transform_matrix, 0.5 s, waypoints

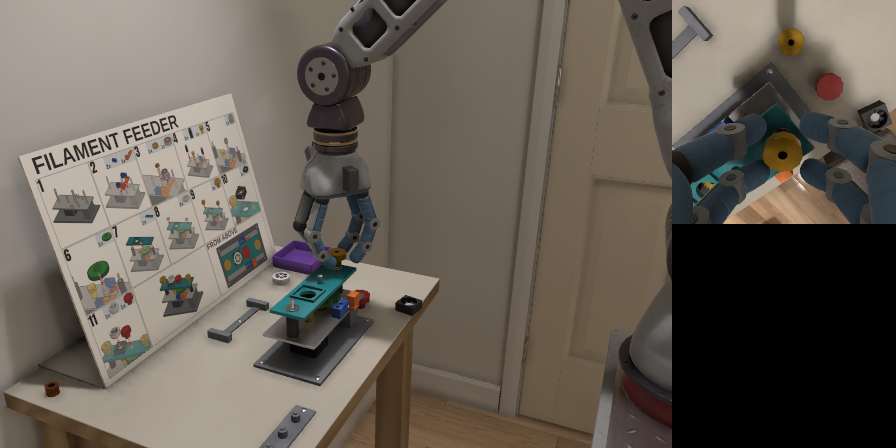R 761 9 115, -1 0 -100, -61 -79 0, 22, tips 18 -19 146, 18 19 147, -18 19 146, -18 -19 147. Base. Camera 395 762 495, 41 -83 -37, -90 -44 -1
matrix: 0.794 -0.607 -0.007 0.761 -0.607 -0.794 0.000 0.009 -0.005 0.004 -1.000 0.115; gripper: 0.022; thumb: 0.018 -0.019 0.146; index: 0.018 0.019 0.147; middle: -0.018 0.019 0.146; ring: -0.018 -0.019 0.147
base: 0.000 0.000 0.000

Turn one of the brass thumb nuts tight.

matrix: 0.852 0.524 0.001 0.761 0.524 -0.852 0.001 0.010 0.001 0.000 -1.000 0.115; gripper: 0.018; thumb: 0.018 -0.017 0.146; index: 0.018 0.017 0.146; middle: -0.018 0.018 0.146; ring: -0.018 -0.018 0.146
